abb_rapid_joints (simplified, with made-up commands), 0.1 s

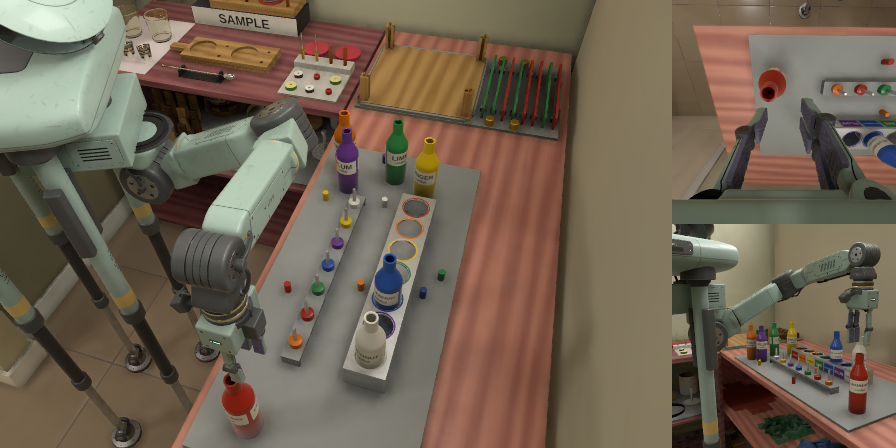R joints 18 117 79 87 63 101 93, 426 -470 237, 1 0 -100, 40 92 1, 42. Torso joints 610. Base. Camera 554 -883 981, 4 67 -74, 99 -10 -4
MoveAbsJ [18.1,117.4,79.4,87.0,63.1,101.1,93.4], v10, fine, tool0;
g_MoveTo 42.1;
Set_torso [609.5];
Set_base [0.0,0.0,0.0];

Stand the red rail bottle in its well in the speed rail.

MoveAbsJ [20.5,116.7,79.6,88.0,63.5,100.2,90.3], v200, fine, tool0;
Set_base [-0.1,0.1,0.0];
